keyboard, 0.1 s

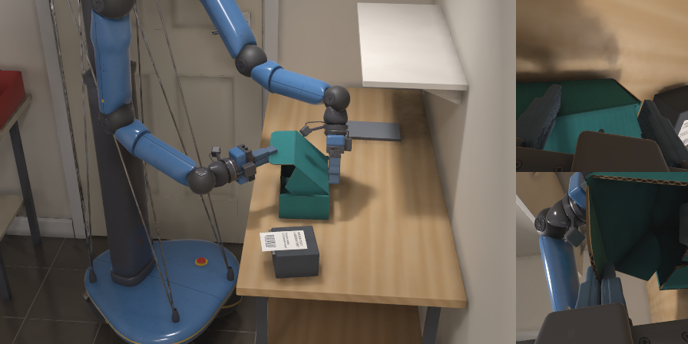R 37 1072 1773, 85 -8 52, 10 100 -1, 6. L 213 1145 1755, -3 89 -45, -8 -45 -89, 88. Base. Camera 1241, 0 54 84, 100 0 0

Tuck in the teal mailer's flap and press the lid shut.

R> d3 f6 l6 x6 L> x1
